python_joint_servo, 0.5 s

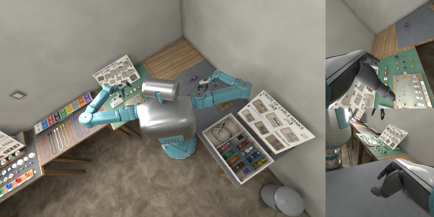R joints 67 90 -92 113 127 -51 -53, 286 -324 173, -32 20 -93, 51 86 0, 17, tips 15 24 124, 15 69 125, 6 43 74. L joints 44 107 -45 133 99 -41 -4, 348 346 308, 0 0 -100, -83 56 0, 96, tips 15 12 123, 21 -106 124, 4 -106 125. Torso joints 374. Base. Camera -379 -105 1450, 40 12 -91, -12 -98 -17
right.servo_j([1.174, 1.572, -1.601, 1.976, 2.208, -0.885, -0.932])
right.gripper.move(0.017)
right.move_thumb(0.015, 0.024, 0.124)
right.move_index(0.015, 0.069, 0.125)
right.move_middle(0.006, 0.043, 0.074)
left.servo_j([0.765, 1.862, -0.778, 2.329, 1.725, -0.718, -0.064])
left.gripper.move(0.096)
left.move_thumb(0.015, 0.012, 0.123)
left.move_index(0.021, -0.106, 0.124)
left.move_middle(0.004, -0.106, 0.125)
torso.move(0.374)
base.move(0.000, 0.000, 0.000)

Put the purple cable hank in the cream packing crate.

right.servo_j([1.183, 1.463, -1.570, 1.911, 2.051, -0.765, -0.715])
